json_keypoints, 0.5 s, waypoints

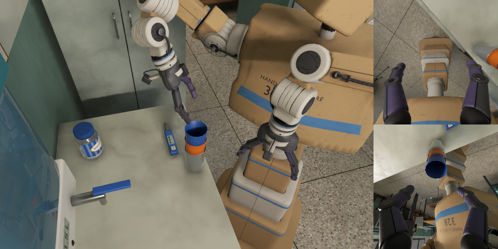R 254 -265 292, -13 40 -91, -94 -34 -1, 90, tips 0 -54 146, 0 53 147. L 284 -14 221, 0 0 -100, 0 -100 0, 126, tips 0 75 146, 0 -74 147. Camera 732 -6 796, -59 -34 -73, -50 87 0
{"right": {"points": [269.7, -312.3, 401.0, 305.6, -246.0, 292.6, 201.7, -283.1, 291.7], "thumb": [0.0, -53.9, 145.7], "index": [0.0, 53.0, 147.1]}, "left": {"points": [284.0, -13.7, 340.9, 283.8, -86.6, 220.8, 283.7, 59.5, 221.0], "thumb": [0.0, 74.6, 146.0], "index": [0.0, -74.0, 146.6]}}

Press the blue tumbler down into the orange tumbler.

{"right": {"points": [277.2, -328.5, 426.2, 312.7, -262.2, 317.4, 208.1, -299.7, 317.2], "thumb": [0.0, -54.2, 145.7], "index": [0.0, 53.8, 147.1]}, "left": {"points": [283.9, -13.9, 340.7, 283.8, -86.9, 220.7, 283.8, 59.2, 220.8]}}
